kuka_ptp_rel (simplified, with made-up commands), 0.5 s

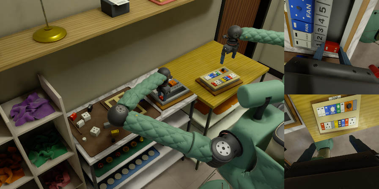R joints 149 66 -120 123 -58 99 -126, 539 -348 1105, 0 0 -100, 0 -100 0, 110. L joints 111 42 -104 117 -77 82 -19, 671 118 897, 1 -1 -100, -100 0 -1, 44. Torso joints 468. Base. Camera -345 1019 2130, 61 -43 -67, -58 -81 0

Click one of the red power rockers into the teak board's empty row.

R: PTP_REL {A1 0.07, A2 0.13, A3 0.01, A4 0.12, A5 -0.02, A6 0.03, A7 0.04}
L: PTP_REL {A1 0.15, A2 -0.16, A3 0.03, A4 -0.07, A5 0.24, A6 0.27, A7 0.36}
L: GRIP(55.6)
